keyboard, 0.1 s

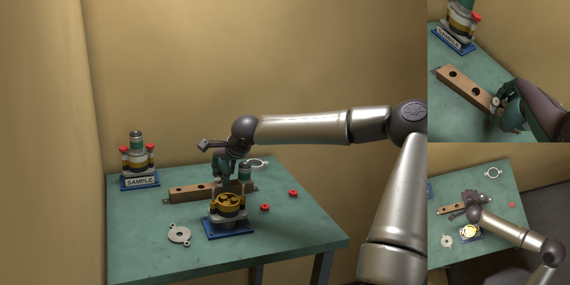R 37 539 864, 0 100 0, -33 0 94, 38, tips 15 20 124, 21 73 126, 3 74 125, -12 68 122, -27 71 109. Base. Camera 585, 1 43 90, 100 -2 0

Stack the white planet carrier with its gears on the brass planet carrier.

> r16 s4 x15
